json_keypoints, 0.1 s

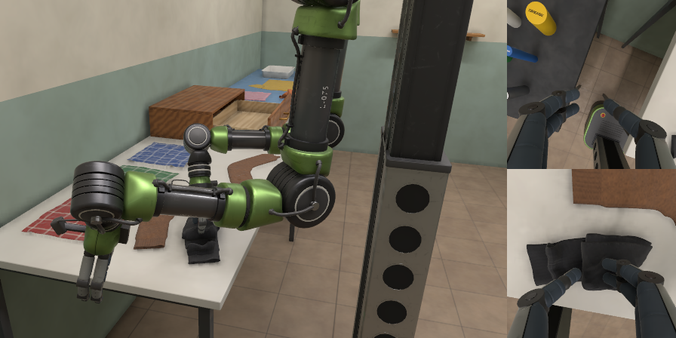R 388 -46 59, 5 -10 -99, 44 -89 11, 30, tips 0 -23 144, 12 23 146, -12 23 146. L 433 373 150, 20 6 -98, 26 -97 0, 34, tips 0 26 145, 12 -25 147, -12 -25 147. Base. Camera 21 938 642, 20 -91 -37, -97 -23 3
{"right": {"points": [382.0, -34.1, 178.3, 377.1, -24.2, 56.2, 398.8, -68.7, 61.9], "thumb": [0.0, -23.5, 144.5], "index": [11.5, 23.5, 145.8], "middle": [-11.5, 23.4, 145.8]}, "left": {"points": [408.9, 366.7, 267.4, 440.2, 347.4, 150.0, 426.3, 399.4, 150.1], "thumb": [0.0, 26.0, 145.4], "index": [11.5, -25.1, 146.7], "middle": [-11.5, -24.6, 146.6]}, "base": [0.0, 0.0, 0.000]}

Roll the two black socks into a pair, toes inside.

{"right": {"points": [378.1, -24.8, 157.8, 375.2, -19.2, 34.9, 399.0, -67.7, 44.4], "thumb": [0.0, -26.9, 145.2], "index": [11.5, 25.9, 146.0], "middle": [-11.5, 25.7, 146.1]}, "left": {"points": [409.0, 366.8, 267.3, 440.3, 347.4, 149.9, 426.3, 399.6, 150.0], "thumb": [0.0, 25.9, 145.5], "index": [11.5, -24.9, 146.8], "middle": [-11.5, -24.9, 146.7]}, "base": [-0.1, -0.1, 0.000]}
